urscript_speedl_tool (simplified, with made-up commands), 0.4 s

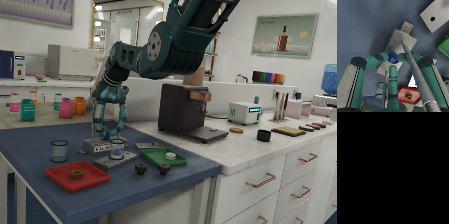R -165 223 801, 0 100 0, 62 0 -78, 21, tips 0 -20 153, 16 9 152, -16 9 152. Camera 1160, 2 18 98, 99 -11 0

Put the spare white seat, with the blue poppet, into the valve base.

speedl(in_tool([0.003, -0.004, 0.003, 0.00, 0.00, 0.00]), a=5)
rq_move(234)
set_thumb([0.000, 0.015, 0.000])
set_index([-0.009, -0.004, 0.003])
set_middle([0.007, -0.006, 0.003])
